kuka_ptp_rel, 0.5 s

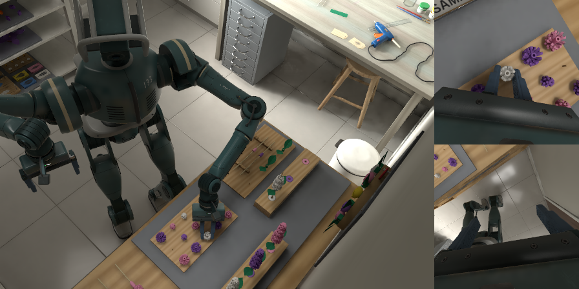R joints -1 122 30 117 -49 97 -141, 313 -314 385, 0 0 -100, 0 -100 0, 110. L joints 82 29 -107 93 -125 46 53, 555 62 40, 47 -26 -85, -47 -88 1, 24. Torso joints 375. Base. Camera 980 -279 1369, -46 35 -82, 51 85 8

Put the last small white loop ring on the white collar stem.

R: PTP_REL {A1 -0.05, A2 -0.12, A3 -0.11, A4 0.29, A5 -0.17, A6 -0.23, A7 0.14}
L: PTP_REL {A1 7.49, A2 7.43, A3 1.22, A4 8.72, A5 6.96, A6 3.93, A7 -3.56}
L: GRIP(21.0)
SET_torso({t1 1.9})
